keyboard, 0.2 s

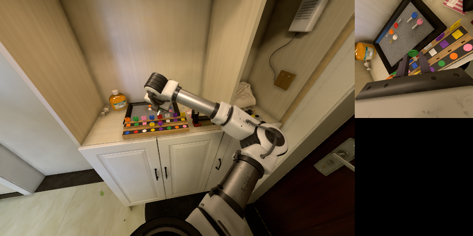R -91 333 507, -10 80 60, 92 30 -25, 25. Base. Head -12 38. Camera 457, 0 61 79, 100 0 0

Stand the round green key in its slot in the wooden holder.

> d15 f7 s10 i6 q5 l4 x25
